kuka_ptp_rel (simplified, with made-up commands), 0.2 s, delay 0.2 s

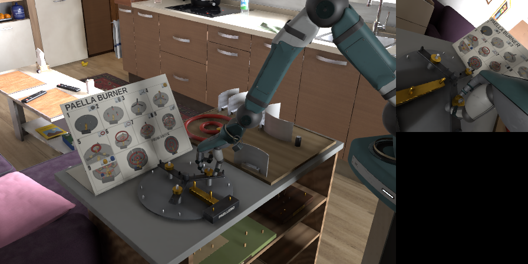R joints 34 37 121 -15 0, 495 -273 63, 0 0 -100, 83 -55 0, 13, tips 17 27 124, 16 66 126, 7 44 69. Torso joints 653. Base. Camera 778 742 751, -21 -86 -46, -97 23 1

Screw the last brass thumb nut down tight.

GRIP(18.0)
SET_thumb({thumb_x -11.2, thumb_y 2.4, thumb_z 0.0})
SET_index({index_x 10.6, index_y -2.2, index_z 0.1})
